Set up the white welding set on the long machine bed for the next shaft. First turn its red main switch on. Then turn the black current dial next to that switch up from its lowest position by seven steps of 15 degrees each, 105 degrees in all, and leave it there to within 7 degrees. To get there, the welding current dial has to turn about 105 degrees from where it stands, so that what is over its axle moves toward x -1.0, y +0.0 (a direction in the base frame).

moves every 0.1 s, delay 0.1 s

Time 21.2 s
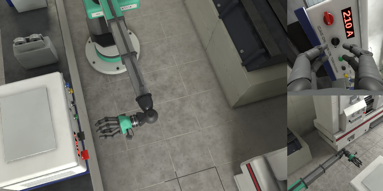C568 R459806328404502471491404525040t518472647i518528647m482528647r482472647e509805370

R515500504
R507500502
hold
hold
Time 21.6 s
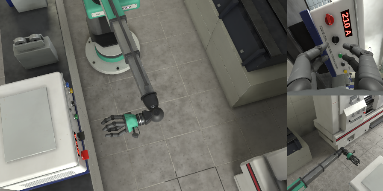C568 R463806330404502471491404525040t518472647i518528647m482528647r482472647e513805370

hold
hold
hold
hold
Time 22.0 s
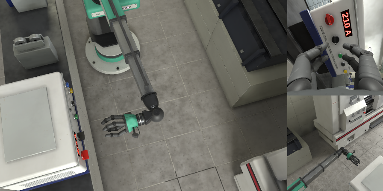C568 R463806329404502471491404525040t518472647i518528647m482528647r482472647e513805370

hold
hold
hold
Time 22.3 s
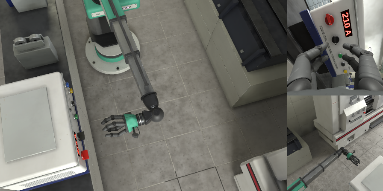C568 R463806329404502471491404525040t518472647i518528647m482528647r482472647e513805370

hold
hold
hold
hold
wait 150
done
